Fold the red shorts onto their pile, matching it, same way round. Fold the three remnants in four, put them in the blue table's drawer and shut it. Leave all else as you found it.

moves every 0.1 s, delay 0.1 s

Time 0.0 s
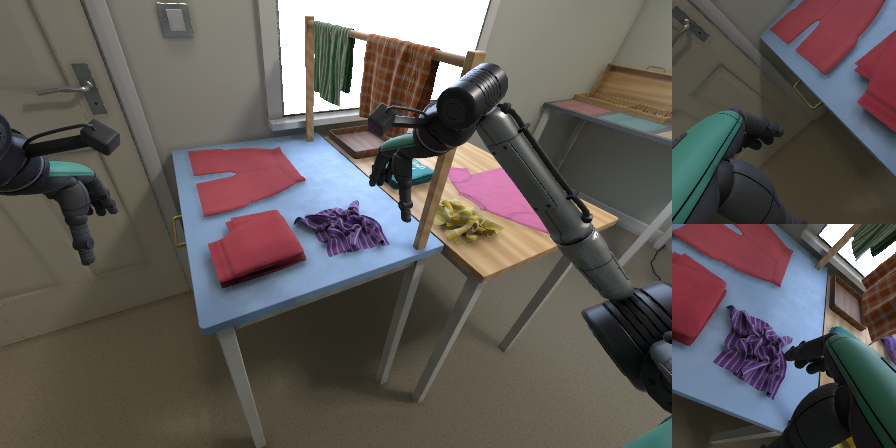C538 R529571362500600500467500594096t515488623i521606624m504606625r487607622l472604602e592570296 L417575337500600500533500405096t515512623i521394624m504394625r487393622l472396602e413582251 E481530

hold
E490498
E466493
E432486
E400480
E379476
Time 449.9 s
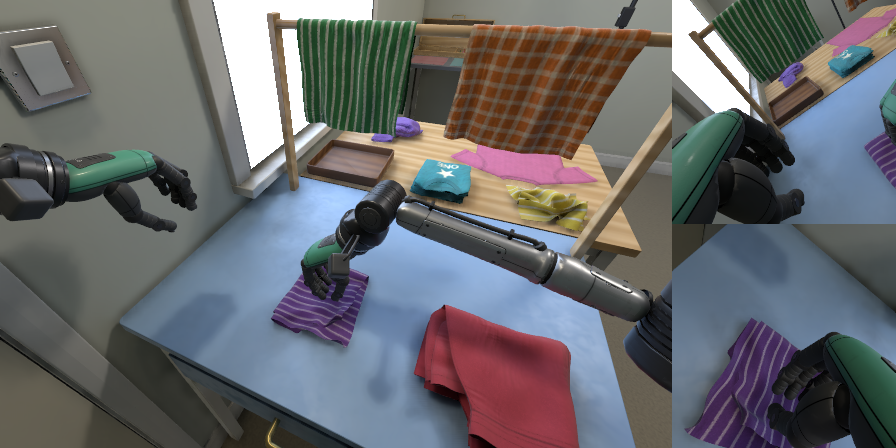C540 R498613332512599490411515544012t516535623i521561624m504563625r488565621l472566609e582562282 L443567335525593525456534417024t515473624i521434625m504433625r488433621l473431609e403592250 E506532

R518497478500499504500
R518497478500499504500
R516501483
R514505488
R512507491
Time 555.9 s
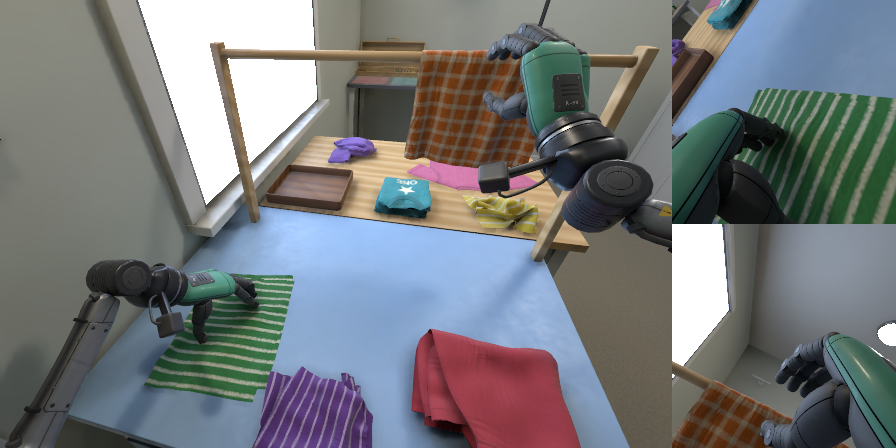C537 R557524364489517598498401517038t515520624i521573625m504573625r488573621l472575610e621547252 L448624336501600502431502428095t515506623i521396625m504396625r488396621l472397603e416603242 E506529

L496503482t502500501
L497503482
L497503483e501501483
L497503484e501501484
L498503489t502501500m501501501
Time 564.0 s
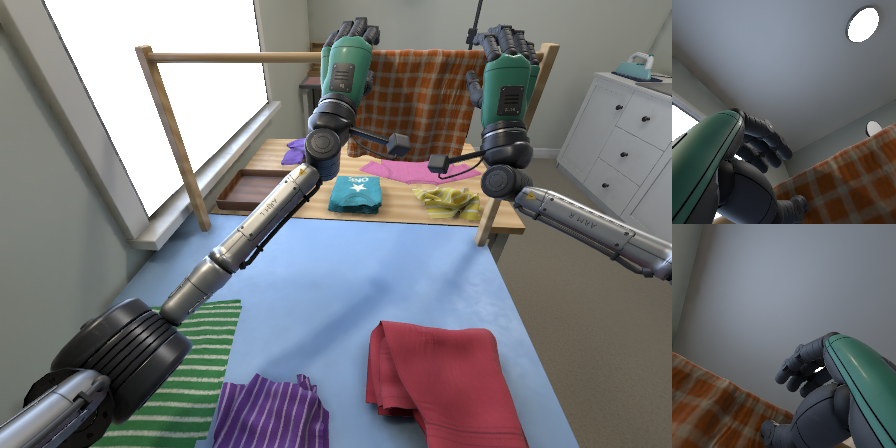C537 R561523391499482598500402482038t515520624i521573625m504573625r488573621l472575610e601556274 L517522395533505594498600495038t515479624i521426625m504427625r488426621l472424609e445576292 E506529

R501499512 L501499512e504490505
R501499512 L501498512
R501501512 L501499511
R500500507 L500499507
R500499502
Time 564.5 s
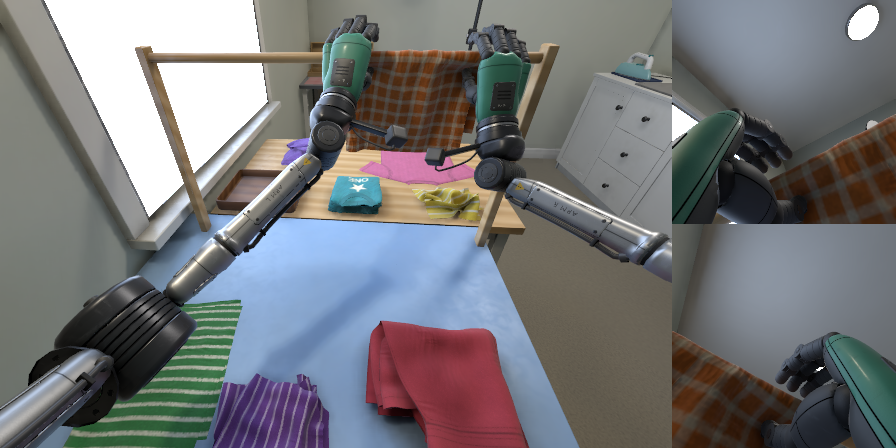C537 R561523398499482598500402482038t515520624i521573625m504573625r488573621l472575610e595554278 L517522401533505594498600495038t515479624i521426625m504427625r488426621l472424609e447570295 E506529

hold
hold
hold
hold
hold
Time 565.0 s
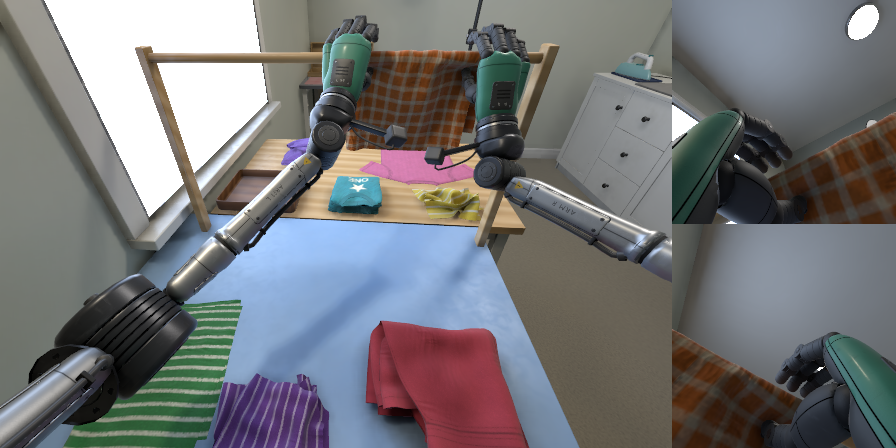C537 R561523398499482598500402482038t515520624i521573625m504573625r488573621l472575610e595554279 L517522402533505594498600495038t515479624i521426625m504427625r488426621l472424609e447570295 E506529

Rt500506500i500496500m500495500r500496500l500496500 Lt500496500i500503500m500504500r500504500l500505500
Ri500495500r500495500 Lt500495500i500504500m500505500l500506500
Rt500506500m500495500l500496500 Lr500504500
Rt500505500i500495500m500495500r500495500l500496500 Lt500496500i500504500m500505500r500504500l500505500
Rt500504500i500495500m500495500r500495500l500495500 Lt500496500i500504500m500505500r500504500l500505500
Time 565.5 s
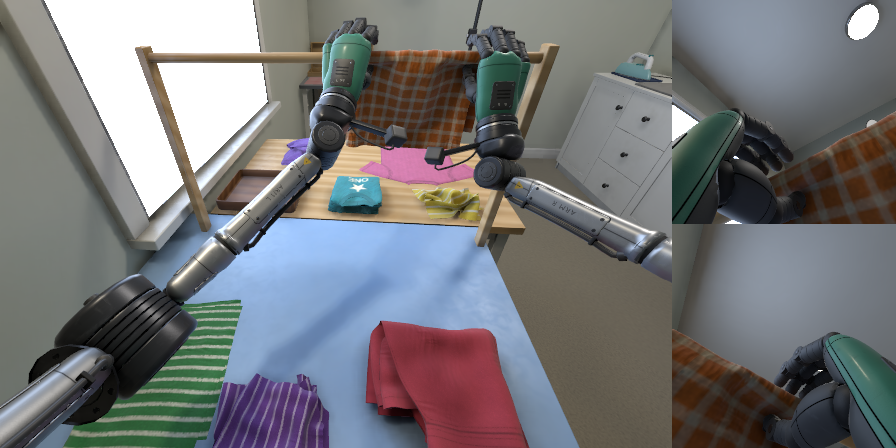C537 R561523398499482598500402482027t515526624i521569625m504568625r488569621l472571610e595554279 L517522402533505594498600495029t515475624i521430625m504432625r488430621l472430609e447570295 E506529

Rt500504500i500495500m500495500l500495500 Lt500496500m500505500r500504500l500505500
Rt500504500i500495500m500494500r500495500l500494500 Lt500496500i500504500m500505500r500504500l500505500
Rt500504500i500495500m500495500r500495500l500494500 Lt500495500i500504500m500505500r500504500l500505500
Rt500504500i500495500m500494500l500494500 Lt500495500m500505500r500504500l500505500
Rt500505500i500495500m500494499r500495500l500494500 Lt500494499i500504500m500505500r500504500l500505500
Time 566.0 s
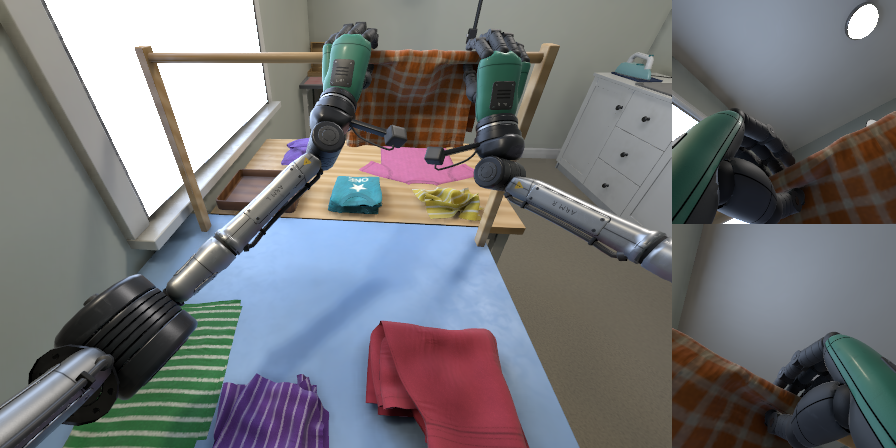C537 R561523398499482598500402482016t515530625i521561626m504561626r488562622l472563610e595554279 L517522402533506594498600495019t515472625i521436625m504439625r488437621l472438609e447570295 E506529

Rt500506500i500494500m500493499r500495500l500494500 Lt500492499i500504500m500505500r500504500l500505500
Rt500503499i500493499m500492498r500494500 Lt500497499i500504500m500505500r500504500l500505500
Ri500492499m500497499r500493499l501500499 Li500504500m500506499r500504500l500505500
Ri500491499r500493499 Li500504500m500507499r500504500l501501500
Rt500508498i499496498m500497498r500493499l500498499 Li500504500m500507499r500504500l501499500
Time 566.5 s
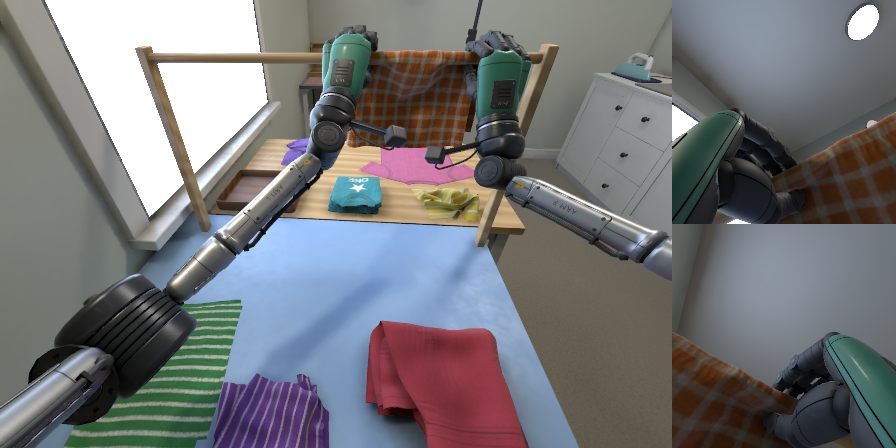C537 R561522398499482598500402482015t515528625i522558627m504558627r487558623l472558609e595554279 L517522402533505594498600495016t515474625i521441625m504444626r488443621l472444609e447570295 E506529

Rt501513497i499494497m500495498r501496498l499500500 Li500505500m500507499r500504500
Rt501517496i499492496m501494498r501494498 Li500506500m500508498r500505500
Rt501518496l501500500 Li500507499m500504498r500505500
Ri499491497r501494498 Li500508499r500506499
Lt500491498i500505498m501505497r500507499
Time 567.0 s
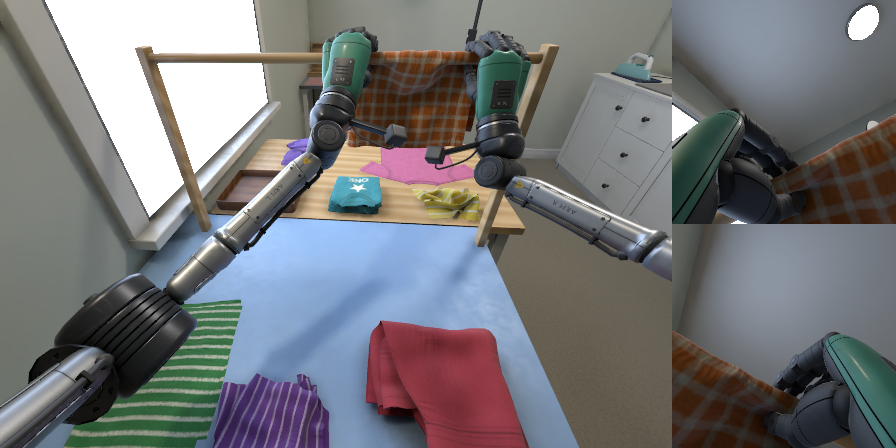C537 R561522398499482598500402482014t515529625i521558626m504558627r487558624l472558609e595554279 L517521402533505594498600495015t515475625i521444627m504446627r487446623l473443609e447570295 E506529

Rt501517495 Lt500487497i499507497m501507497
Lt501482496i499510496m501508497l500501500
Lt501480496i499510496m500508497r501506497
Li499510496
Lm500508496
Lt501479495i499511496m501509496
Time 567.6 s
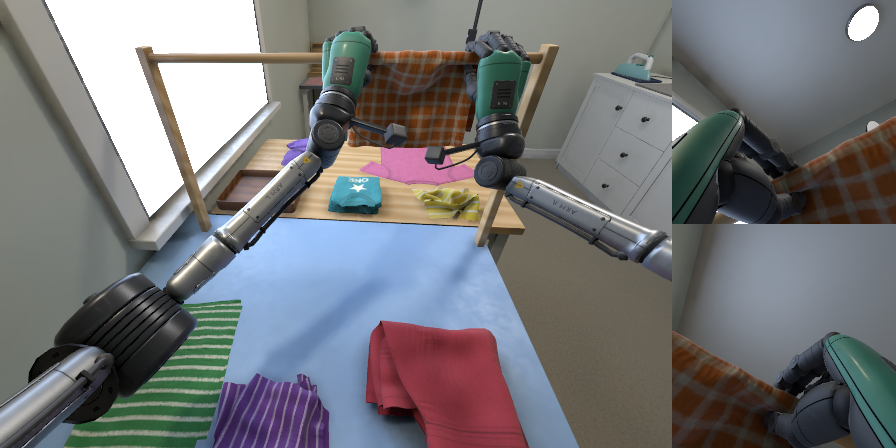C537 R561522398499482598500402482014t515529625i521558626m504558627r487559624l473558609e595554279 L517521402533505594498600495014t515476626i521445627m503448627r486448623l473444609e447569295 E506529

hold
Lr502505498
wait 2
R500502499 L500503499
R500502498 L500502498
R500502496 L500502497
R500502495 L500501495
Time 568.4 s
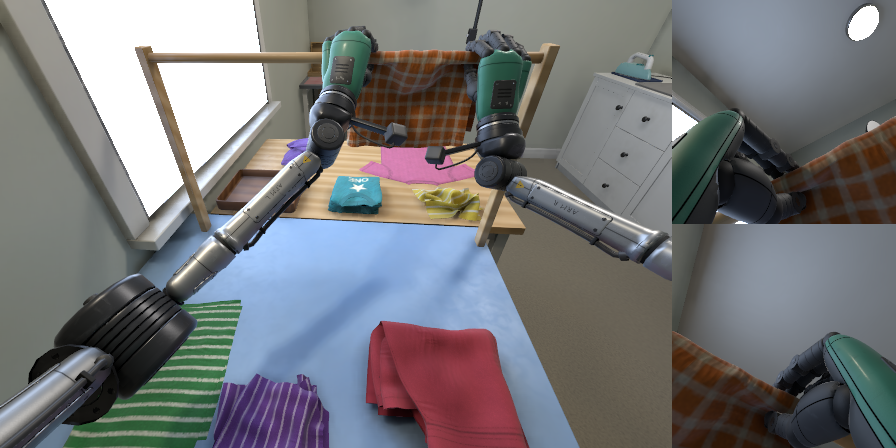C537 R561522398499482598500402482014t515529625i521558626m504559627r487559624l473558609e595554278 L517521401533505594498600495014t515476626i522445627m504448628r487448623l473444609e447570295 E506529

R500501494m500493497 L500500494
R499501493 L500500493
R499501491 L499500491
R499501490 L499500490t501478495
R499501489 L500500489
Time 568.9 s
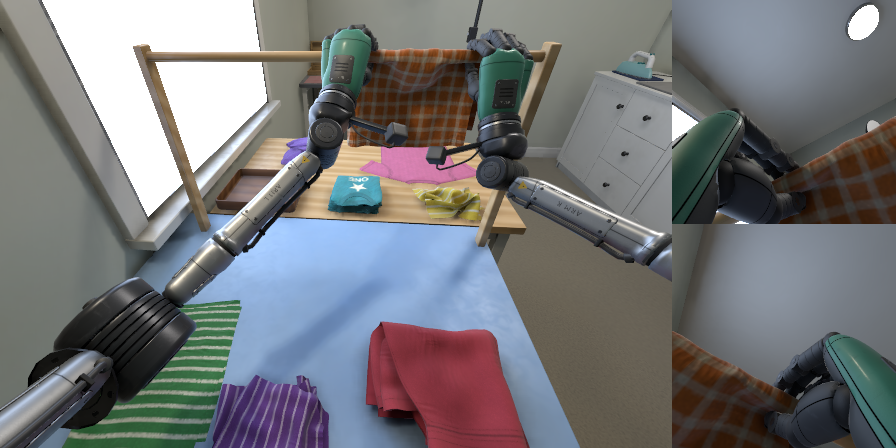C537 R561522396499482598500402482015t515529625i521559627m504559627r487559624l473558609e596554276 L517521400533505594498600495015t515476626i522445627m504447628r487448624l473444609e447570294 E506529

R499501488 L500500488i499512496
R499500488 L500500488
R499500488 L500500488
R499500490t502519495 L500501491
R500500496t502516496 L499501497t501486496i499502499m500507497e495499501
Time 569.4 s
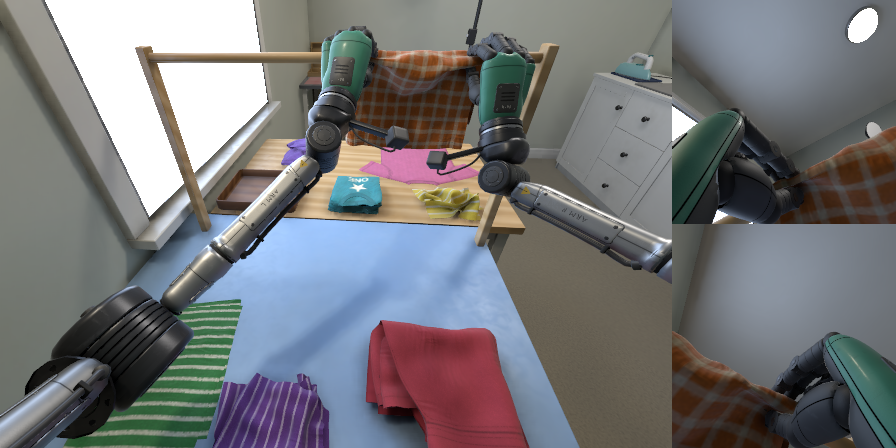C537 R561523394499482598500402482002t515536624i520552624m504554625r488554622l473558609e598555277 L517520397533505594498600495000t515467625i521454624m504452626r488452622l473444609e446573294 E506529

R500501500 L500502500t501488497i499502499e493496502
R499501498 L499501499i499503499e494497502
R499499496t501508497r500499500 L499501497t501490498i500502500e496500500
R500500496i500495498m500498499 L500500497e498501499
R501500497 L500500496t501492498i500502499m501503499e498501499
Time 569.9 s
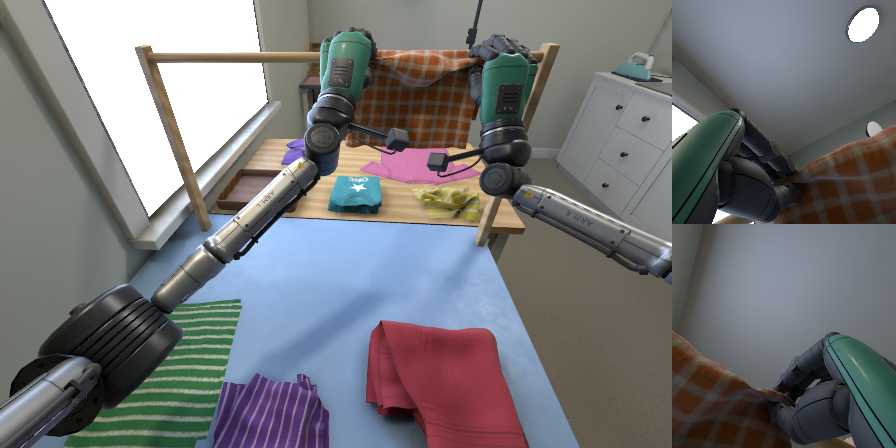C537 R560523392499482598500402482000t515539623i520553625m504553625r488552621l473558609e600556275 L517521395533505594498600495000t514466625i521453625m503452626r488453621l473444609e443572294 E506529

R500500497 L500500496
Rr500499500
hold
hold
hold
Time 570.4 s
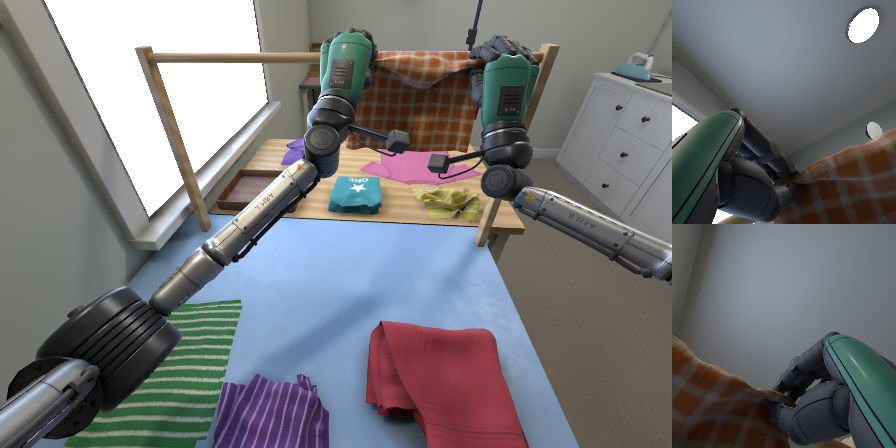C537 R561523391499482598500402482000t515539623i521553625m504553624r488551621l473558609e601556274 L517521394533505594498600495000t514467625i521453624m504452626r488453621l473444609e442573293 E506529

R500500499r500499500
hold
hold
hold
Rr500499500
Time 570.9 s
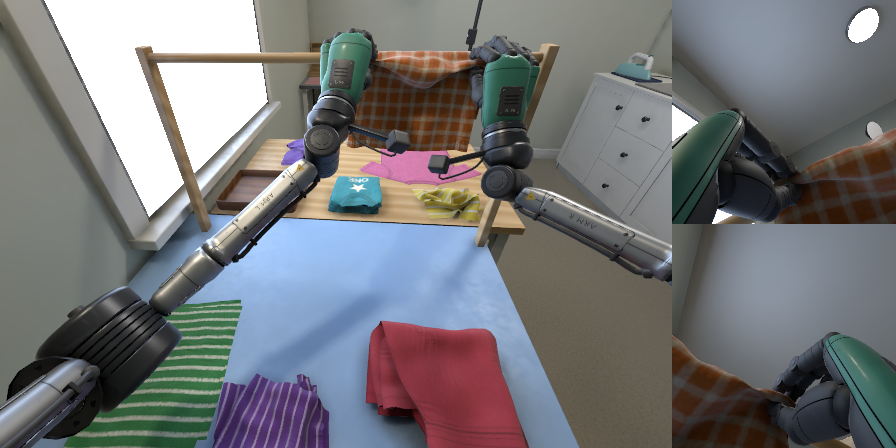C537 R561523391499482598500402482000t515539623i521553625m504553624r488550621l473558609e601556274 L517521394533505594498600495000t514467625i521453624m504452626r488453621l473444609e442573293 E506529

hold
hold
R500495497498500500500 L499496496
R499490493496499500500t501512496i500493498m500497499r500499499 L499492493499499500500t501490497i500503499m500503498
R499487491495499500500t502513495i499492497 L499490491498499500500t501489497
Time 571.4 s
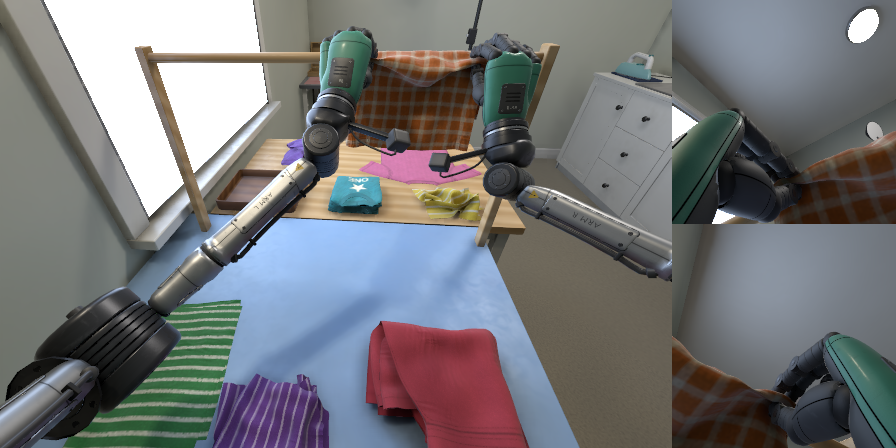C537 R560522390499484599500401484000t515539623i521553625m504553624r488549621l473558609e601556273 L517520393533506594498600495000t514467625i521453624m504452626r488453621l473444609e442573293 E506529

R499487490495499500500 L499489491497500501500
R499488491495499500500t502513496m500497499 L499489492
R499489492495499499500 L499490492498500501500
R500488492495500499500t502513495 L499491492498499501500
R499487491495500500500t502514495i500490497m500496498 L499489492498499501500
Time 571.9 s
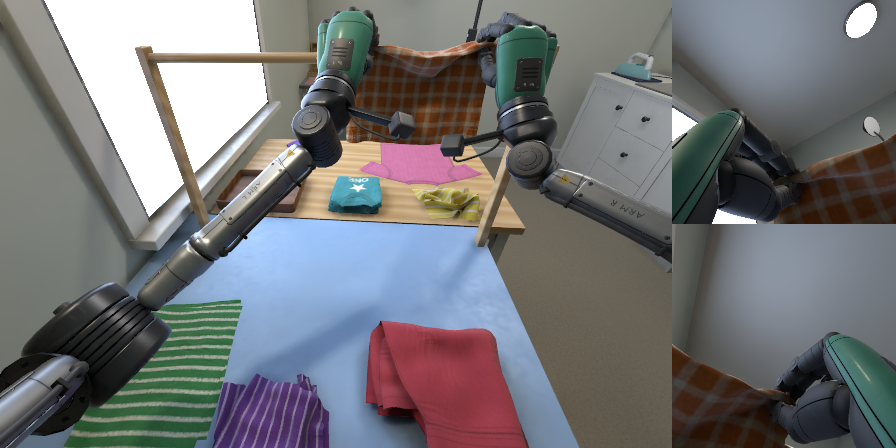C537 R560516386497494600500400494000t515540623i520554625m504553625r488548620l473558609e607553269 L516515389532510594496599490000t515466625i522453625m504452626r488453621l473444609e439571294 E506529

R498486489494499500500 L499487490497500501500
R498484488493499500500 L497484488495500501500
R498483487492498499500m501495498 L497483486495499501500
R498482486492498499500e511482491 L498483486495499502500
R498482486492499500500e510481491 L498483487495499502500
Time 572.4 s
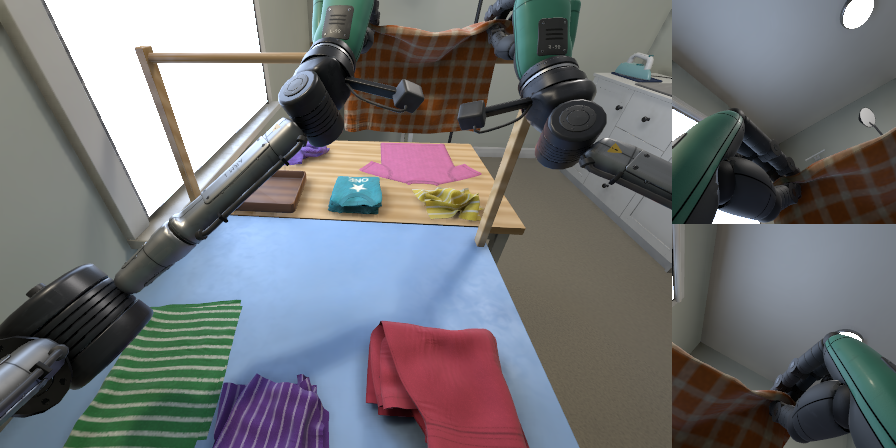C537 R559508380495507600499400507000t515540623i521553626m504552625r488548620l473558609e612549265 L515508383531518594495598483000t515466625i522453625m504452626r488453621l473444609e435566296 E506529

R498483487491499500500e509481491 L498483487495500501500
R498484488491499499500 L497483487495500501500
R498484488491499499500i499489496 L497484487495499502500
R497484486491499499500 L497484486494499502500
R496486485490499499500 L496486486493500502500
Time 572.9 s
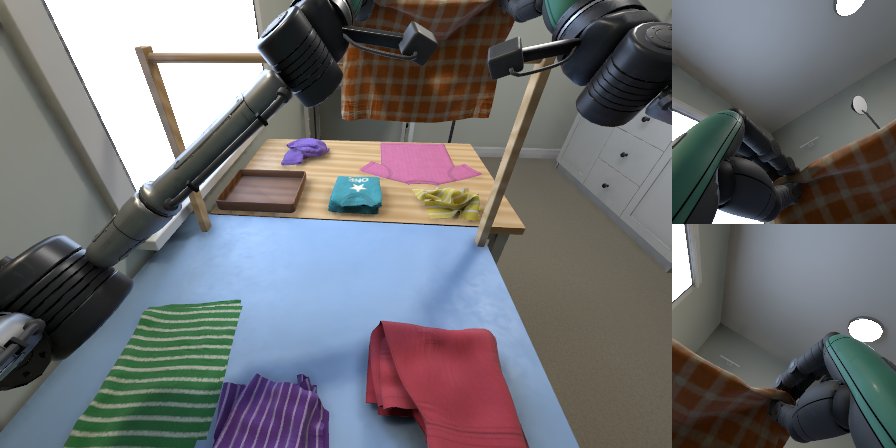C537 R558499373493522597498403522000t515540623i521553626m505552625r488548620l473558609e616538261 L514499376529528592492596474000t515466625i522452625m504452626r488453621l473444609e432558298 E506529

R496487485489500500500 L495486485492500503500
R496487485488500500500 L495486485491500503500e494480503
R495487486488500499500 L496486485491500502500e496480503
R494488486489500499500 L495489486492500502500
R490497488492500499500 L491497488494500502500
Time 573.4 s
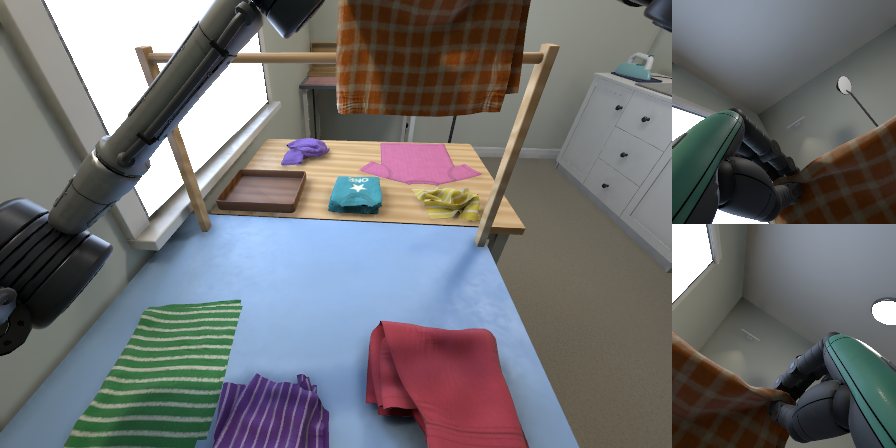C537 R555493365493542591497409542000t515540623i521553626m505552625r488548620l473558609e618528257 L511493368527543586488590459000t515466625i522452625m504452626r488453621l473444609e430549300 E506529

R487507491494500499500 L488506491495500502500
R485511493495500500500 L486511493495500502500
R486511494495500500500e499494502 L485510493496500501500
R486510493495500500500e498496502 L486510493496500501500
R486510493496500500500e496497505 L486511494496500502500
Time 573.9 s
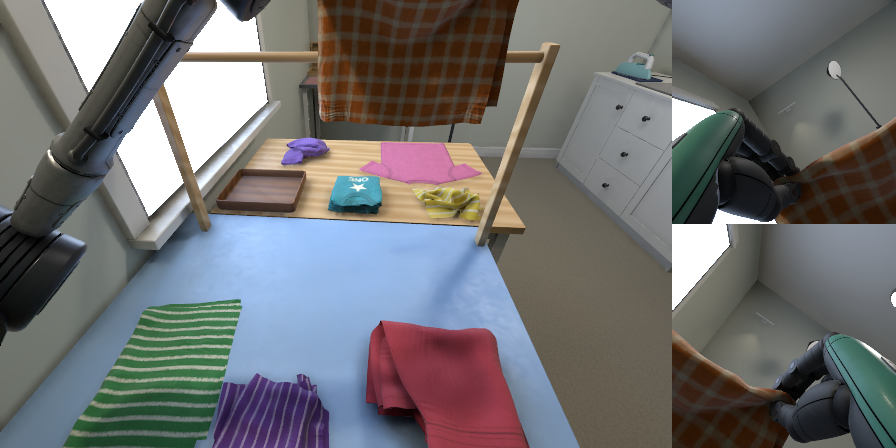C537 R548497360494552585496414551000t515540623i521553626m505552625r488548620l473558609e617524257 L504497363526551582485586451000t515466625i522452625m504452626r488453621l473444609e424548298 E506529

R482514497497499499500 L483514498496500501500
R479518503497499499500 L479518502497500501500
R478520506 L477520505498500501500
R478520506498499500500 L477520506498499500500e478509487
R477521505498499500500 L478520505498499500500
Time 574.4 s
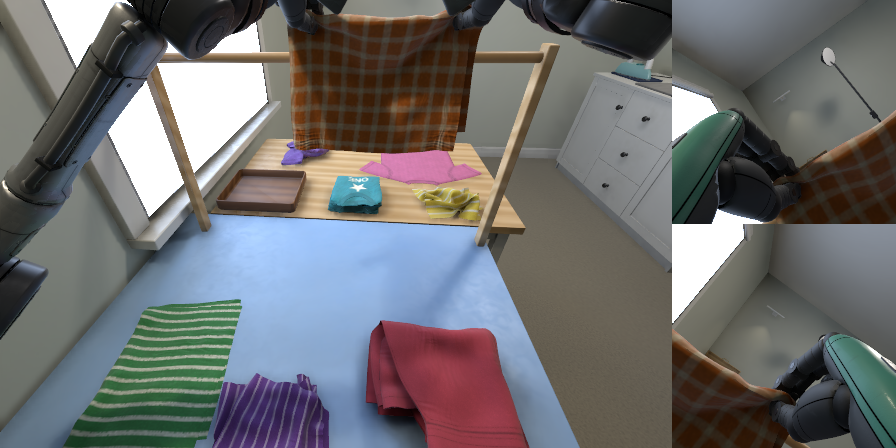C537 R538506360493556583495417556000t515540623i521553626m505552625r488548620l473558609e613524263 L494506363525556579483583447000t515466625i522452625m504452626r488453621l473444609e415553294 E506529

R478520504498499500500 L478520505498499501500
R478519504498499500500 L478520505498500501500
R478519505498499500500e488502513 L478519505498500501500
R477520505498499500500 L478519505498499501500
R479518505498499500500 L479518504498499501500
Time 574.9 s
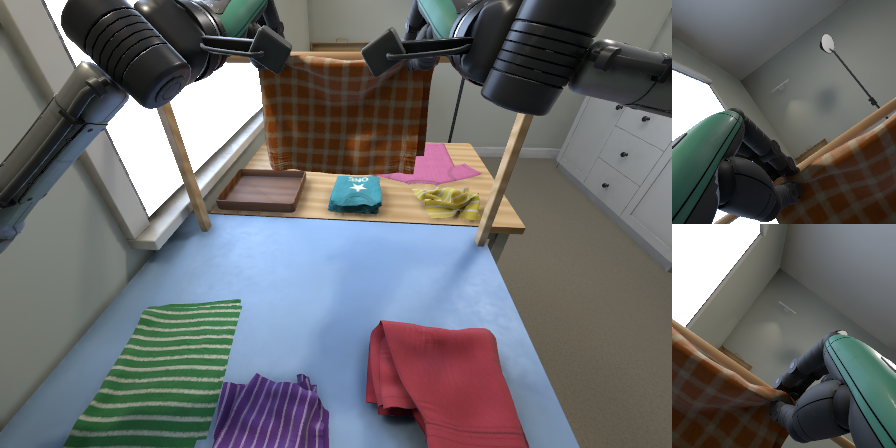C537 R526517362492559580494420559000t515540623i521553626m505552625r488548620l473558609e607526271 L481517366523559577483581443000t515466625i522452625m504452626r488453621l473444609e404557286 E506529

R488512503 L487511502
R496503500 L496504501499500500500
hold
hold
hold
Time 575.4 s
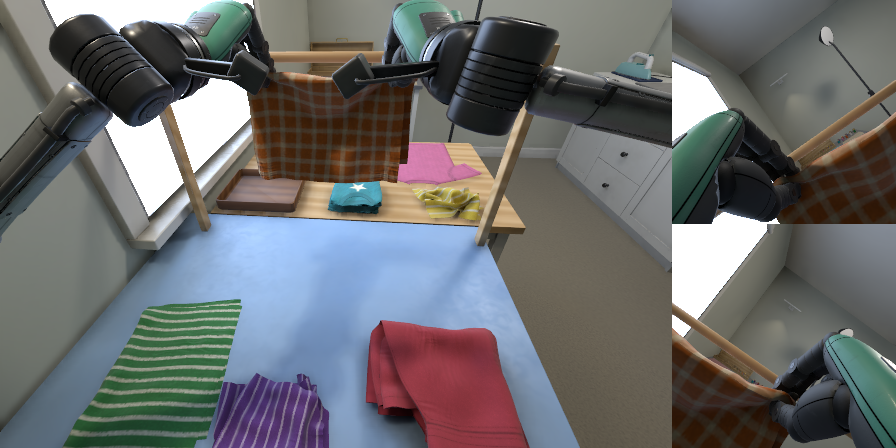C537 R521522363491561579493420560000t515540623i521553626m505552625r488548620l473558609e603528274 L477521367522561576483580442000t515466625i522452625m504452626r488453621l473444609e399559281 E506529

hold
hold
R500499499
hold
hold
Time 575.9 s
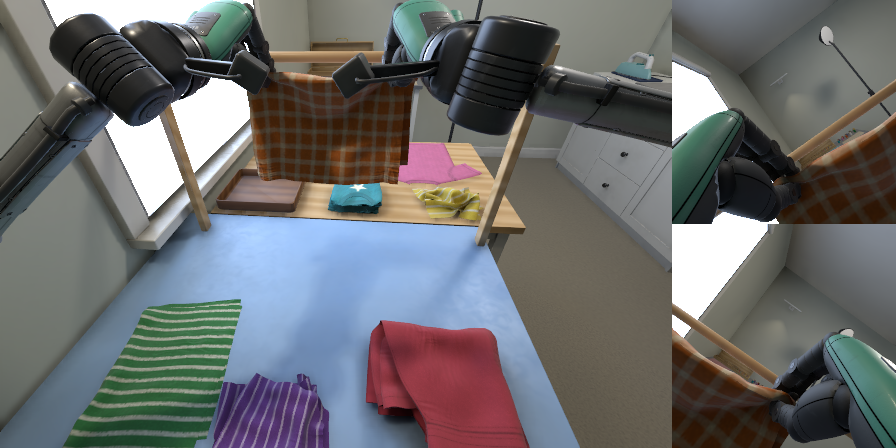C537 R521521363491561579493420560000t515540623i521553626m505552625r488548620l473558609e603528274 L477521367522561576483579442000t515466625i522452625m504452626r488453621l473444609e399559281 E506529

hold
hold
hold
hold
hold
Le503505501
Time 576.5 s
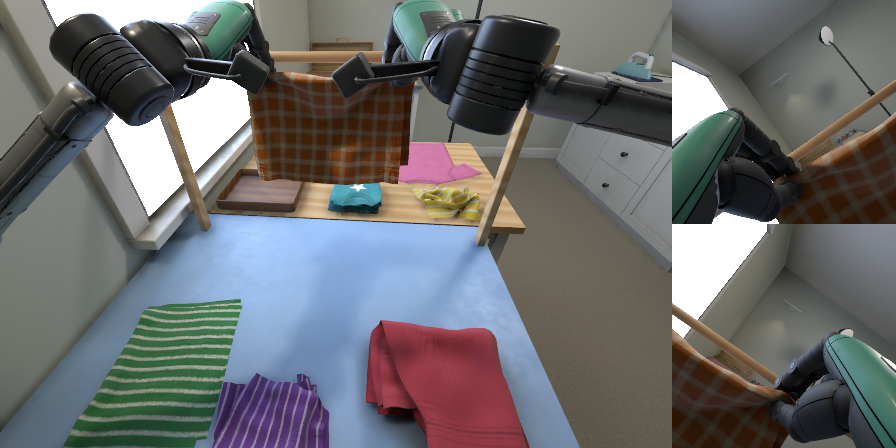C537 R521521363491561579493420560000t515540623i521553626m505552625r488548620l473558609e603528274 L477521367522561576483579442000t515466625i522452625m504452626r488453621l473444609e399559281 E506529

Le513518503
Le523528505
Le528531505
Le532530504
L500500500e535529503
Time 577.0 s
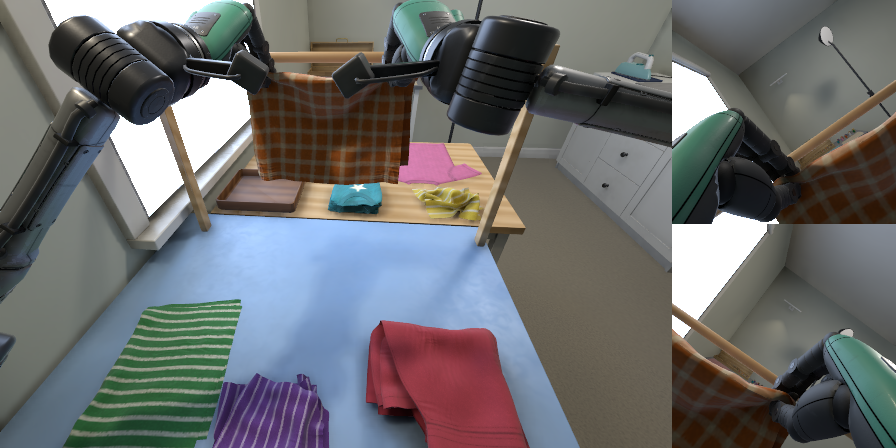C537 R521521363491561579493420560000t515540623i521553626m505552625r488548620l473558609e603528274 L477521367522561576483579442000t515466625i522452625m504452626r488453621l473444609e408569283 E506529

Le538527502
Le541525502
L500500500e544521500
Le545518499
Le547514498
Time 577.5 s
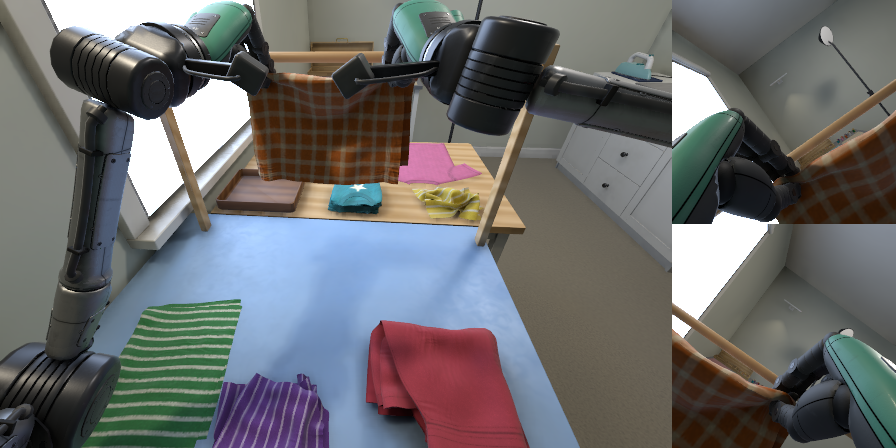C537 R521522363491561579493420560000t515540623i521553626m505552625r488548620l473558609e603528274 L477521367523560576483580442000t515465625i522452625m504452626r488453621l473444609e429583284 E506529

L501501499e548510497
Le544506496
Lt501489497i499505498m501504498e527502497
hold
hold
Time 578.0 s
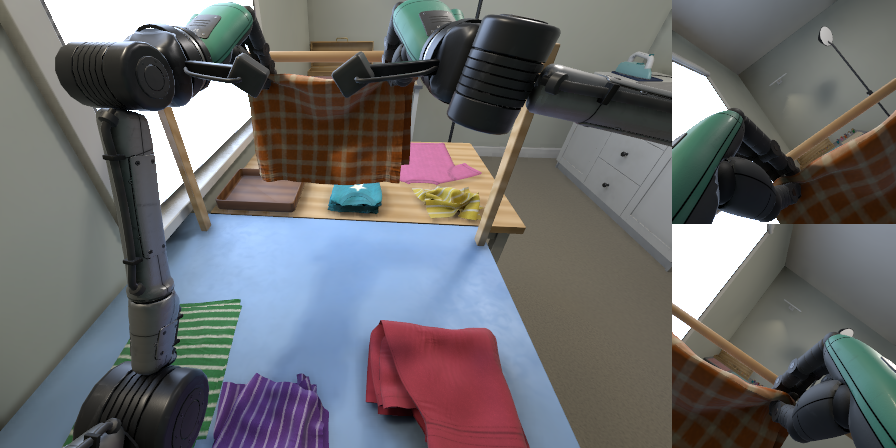C537 R521521363491561579493420560000t515540623i521553626m505552625r488548620l473558609e603528274 L477521367522560577483580442000t515465625i522452625m504452626r488453621l473444609e451587283 E506529

Lm500504498
hold
hold
R495511506 L495510506499500500500e483504497
R490521512499500500500 L489521512e467507494
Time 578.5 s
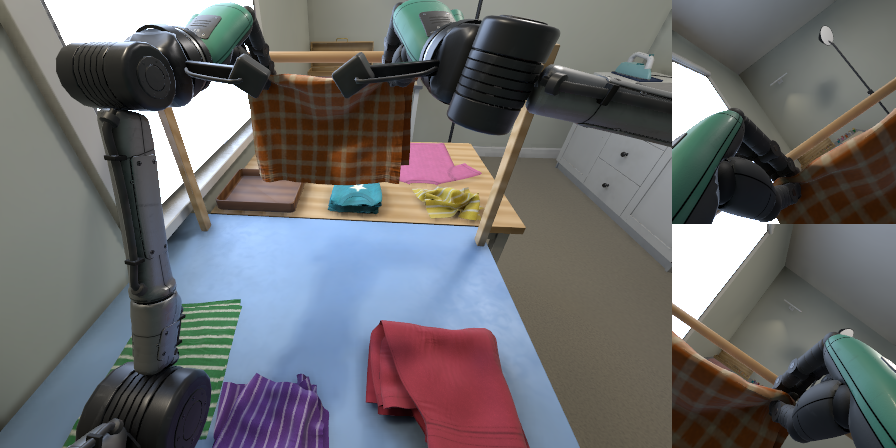C537 R521522364491560579493420560000t515540623i521553626m505552625r488548620l473558609e603528274 L477522367522560577483580442000t514466625i522453625m504452626r488453621l473444609e451587283 E506529

R487526514t502514495 L486526515499499500500e461507491
R488525514499500499500 L487525514499499500500e463504491
R489525514499500500500 L488525513499500501500e475504490
R489525513499500500500 L489525513499500501500e487506490
R489525513499500500500 L488524514499499500500
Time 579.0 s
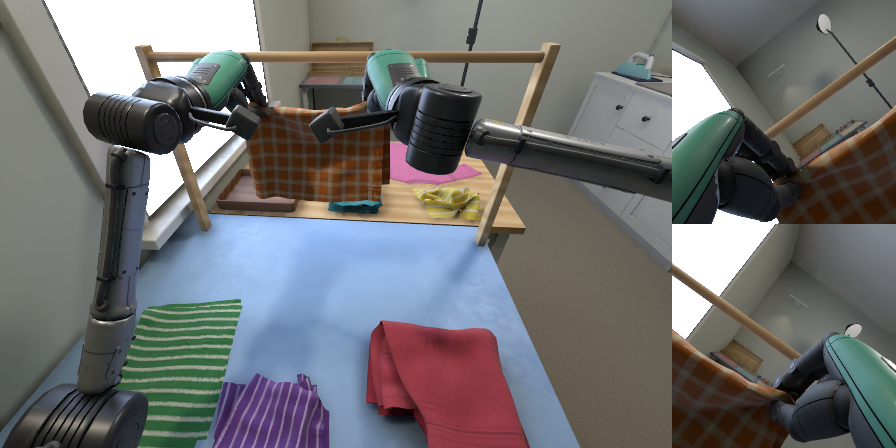C537 R515536371491562578493422562000t515540623i521553626m505551625r488548620l473558609e598533279 L470536375521563575483578440000t514466625i522453625m504452626r488453621l473444609e434591278 E506529

R489524514498500500500 L489525514499499500500
R492523515 L492524514498500500500
R497522515499500500500e491507505 L496523515
R499522514498500500500e494505503 L498521515499500501500
R499521514 L499521514498500501500
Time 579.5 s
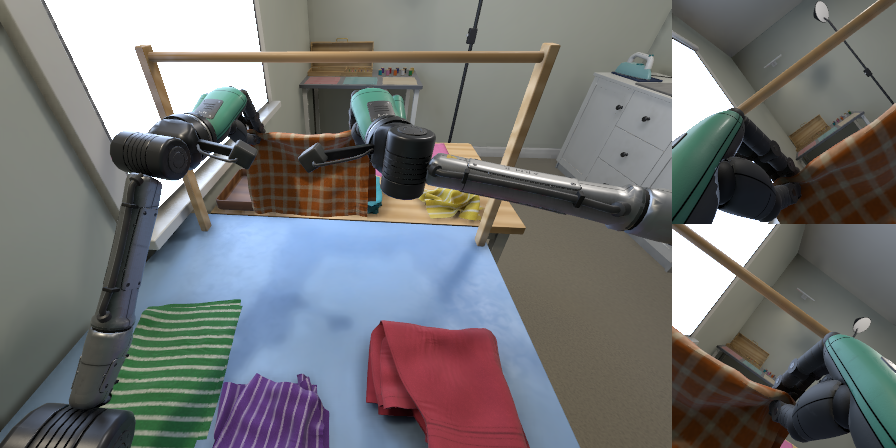C537 R511549379492565576493424564000t515540623i521553626m505551625r488548620l473558609e591539283 L466549383520565574483576438000t514466625i522453625m504452626r488453621l473444609e431593274 E506529

R499522515499500500500 L499521514
R498521515498500500500 L499522515499500500500
R498521515 L498522515498500500500
R498521515499500499500 L498521515498499501500
R499522515498500499500e489506504 L498521515499499501500
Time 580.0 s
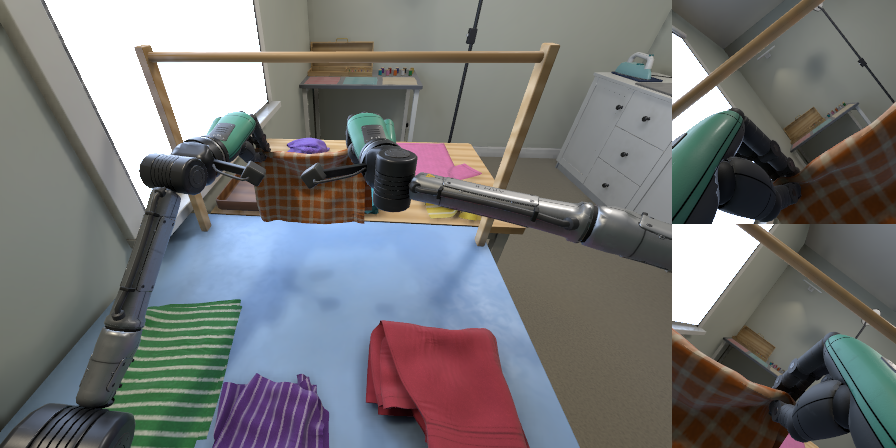C537 R510562387492567574493426567000t515540623i521553626m505551625r488548620l473558609e586544285 L465561391520567571482574435000t514466625i522453625m504452626r488453621l473444609e431593274 E506529

R499521514e489505504 L499521515499500500500
R499521514499500500500 L499521515498500500500
R498521513498500500500 L498521513498500501500
R499517507 L499518506
R499514500 L499514499
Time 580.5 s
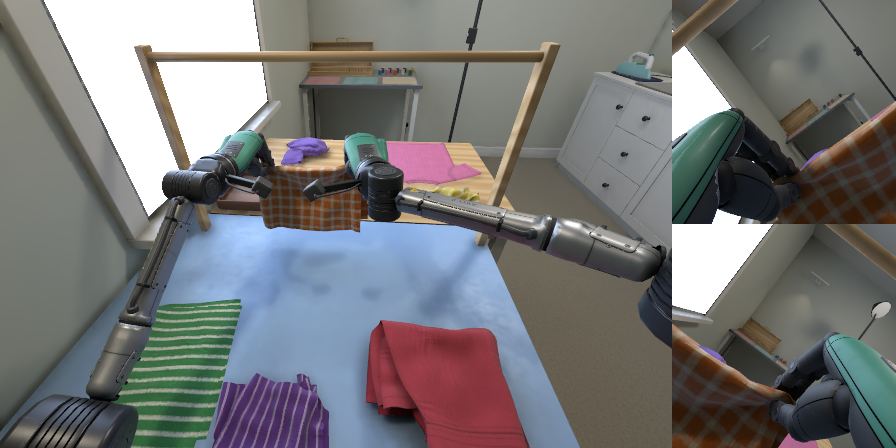C537 R509573395492570571492428569000t515540623i521553626m505551625r488548620l473558609e579548287 L464573399519570569482572433000t514466625i522453625m504452626r488453621l473444609e432592275 E506529

R500513496 L500513496
R500512495 L500512495
R500514491498500500500 L500514491498500500500
R499515487497500500500e505502498 L499515488497500501500
R499515485496500500500 L498515485496500501500
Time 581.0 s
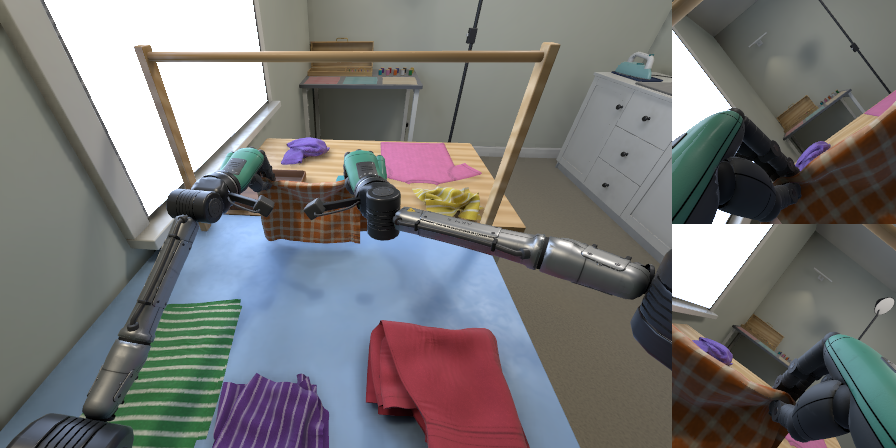C537 R509581392492571570492429570000t515540623i521553626m505551625r488548620l473558609e579552286 L464581396519571568482571432000t514466625i522453625m504452626r488453621l473444609e431595272 E506529

R499514485496500499500 L498514484496500501500
R498515484496500499500 L499514485496500501500
R498516485496500500500 L499516485496500501500
R499515485496500500500 L499516485496500501500
R499515485496500499500 L499515485496500501500
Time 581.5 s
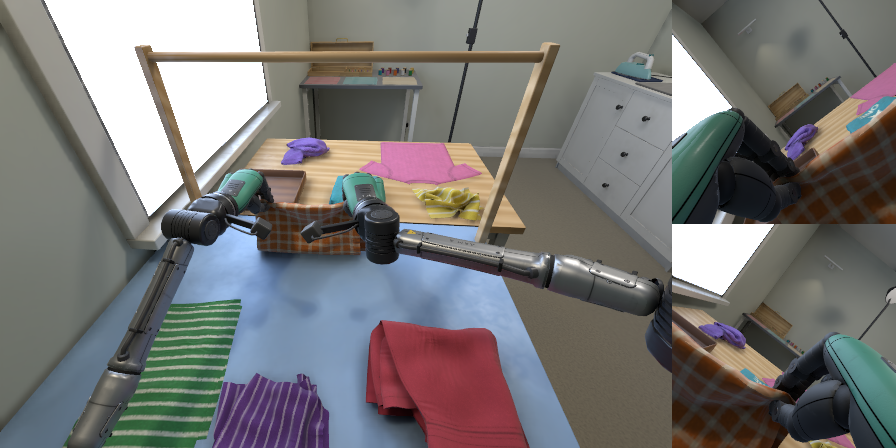C537 R508590383492576565492435575000t515540623i521553626m505551625r488548620l473558609e582554285 L463590387517576563480565427000t514466625i522453625m504452626r488453621l473444609e429599265 E506529

R498515485496500499500e503501498 L499514485496500501500
R499515485496500499500 L499515485496500501500
R499514485496500500500 L499515485496500501500
R499515485495500500500 L499516485496500501500
R499515485495500499500 L499515485496500501500
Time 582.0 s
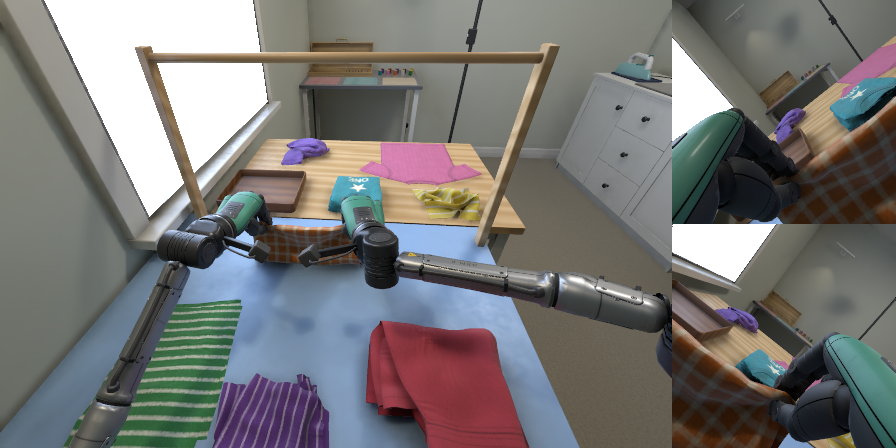C537 R507599375493580559491441580000t515540623i521553626m505551625r488548620l473558609e584557284 L463599379516581557479559422000t514466625i522453625m504452626r488453621l473444609e428603257 E506529

R498516484496500499500 L498516485496500502500
R498516485496500500500 L498515484496501502500
R498516485495500500500e502502498 L499515484495501501500
R499515485495500499500 L499515485495500501500
R499515485496500499500 L499516485495500501500
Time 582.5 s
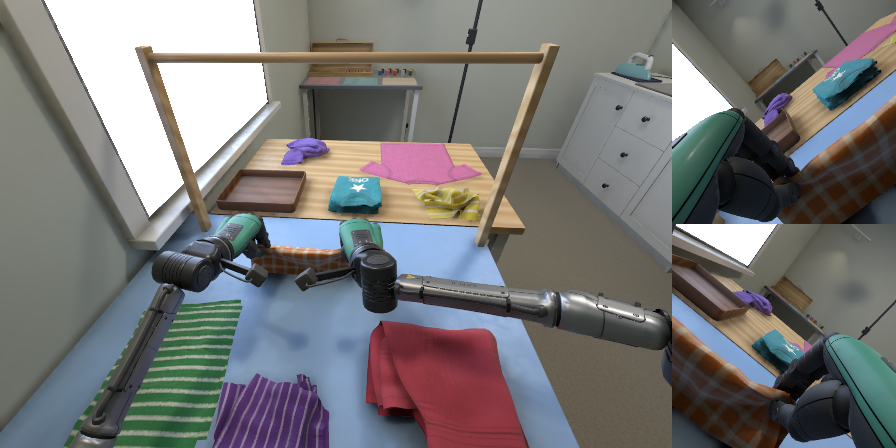C537 R506608366494585552490448585000t515540623i521553626m505551625r488548620l473558609e586560282 L462607370514585550477552418000t514466625i522453625m504452626r488453621l473444609e426605250 E506529

R499516484495500499500 L499515485496500501500
R499515485495500500500 L499515485496500501500
R498515485495500500500 L499516485495500501500
R498515485496500499500 L499515485495500501500
R499510487497500499500e501501500 L499510488497500501500
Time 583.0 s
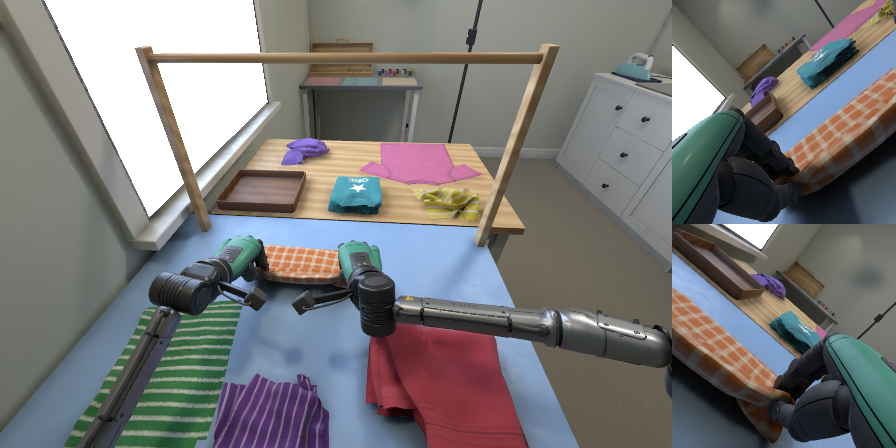C537 R506616358495589544490455589000t515541623i521553626m505551625r488548620l473558609e587562281 L461616362512589543477545414000t514466625i522453625m504452626r488453621l473444609e425606243 E506529

R499506490497500500500 L499505491498500501500
R499503493497500500500 L499503492497500501500
R499502492 L499503492
R499503492498500500500 L500503492498500501500
R500503492498500500500 L500503492498500501500
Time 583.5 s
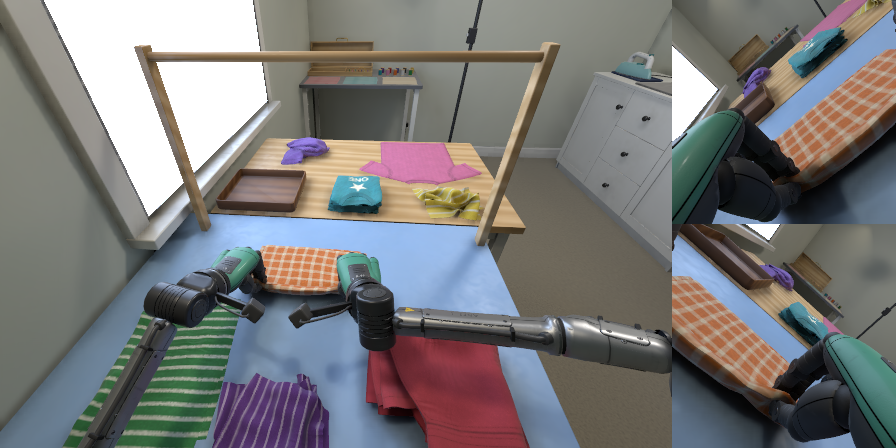C537 R505619352495591540490459591000t515541623i521553626m505551625r488548620l473558609e587563280 L460619356511591539476541412000t514466625i522453625m504452626r488453621l473444609e424606239 E506529

L500501495
hold
R500500500
L500500500
R499500499499500500500 Lt502490497i499504498
R499500499497500499500t501507497i499496498m500501500r500505501l499503500 L500501499498500500500t501494498i499498500m500498499r499494501l499497500
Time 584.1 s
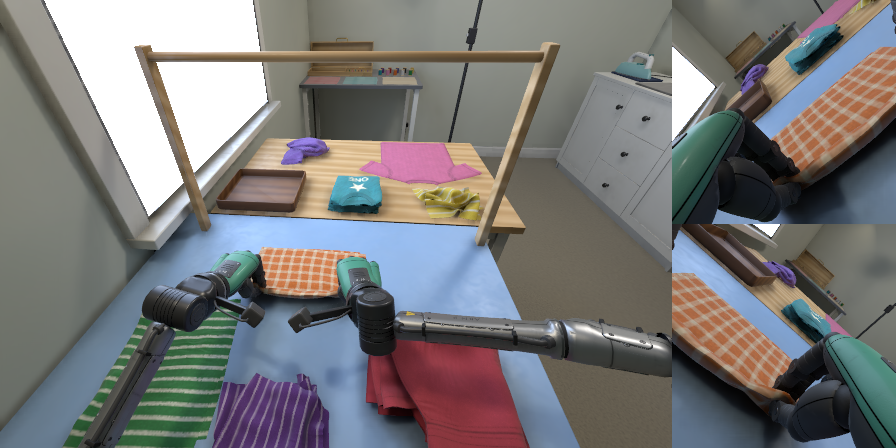C537 R505620351495592539490461591000t515541623i521553626m505551625r488548620l473558609e588563280 L460620355510592538476539411000t514466625i522453625m504452626r488453621l473444609e424607238 E506529

R500501499496500499500t500494500i500507499m499511501r499515502l499508500 L500501498496500501500t501503499i500487502m500489499r499489501l500492500
R500501498495500500500t500485501i500516501m499517501r500519501l499511500 L500500498495500502500t501509500i500484501m500484500r499479501l499488500
R500499497495500500500t500482501i500517499r500513500l500509500 L500499498495500502500t501511500i500479501m500481500r500482501l499488500
R500499497495500499500t500487501i500511500m500509500r500509500l500507500 L500499497495500501500i500484500m500487500r501489499l500491500
R499500496495500499500t500495500 L500500496495500501500t500503500i500491499r501495499
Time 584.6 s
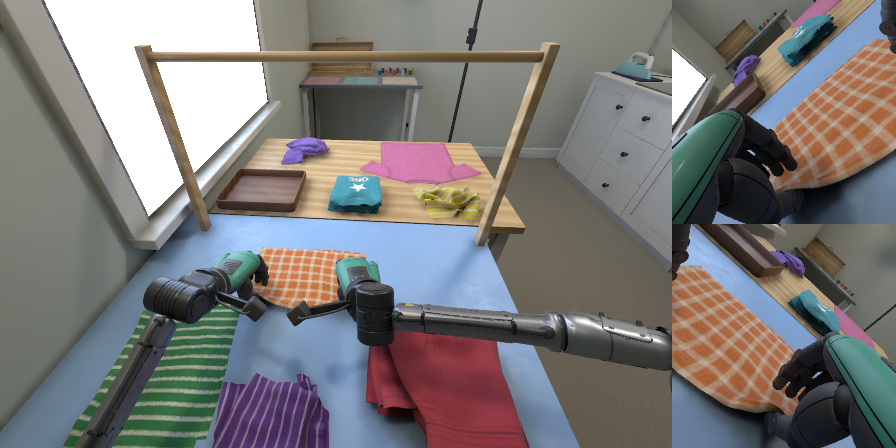C537 R505620349496595531489469594026t515527624i521568626m504567626r488566622l472568609e587562280 L460620353508595531475532408024t515474624i521436626m504434626r487433623l472431609e423606240 E506529

R499500496495500499500r500503500 L500501496495500501500m500498500
R499500495495500499500 L500501495494500501500e503500504
R499500495495500499500 L500500494494500501500
R499500494494500500500e500494502 L500499494495500502500
R500499493494500500500 L499498493495500502500
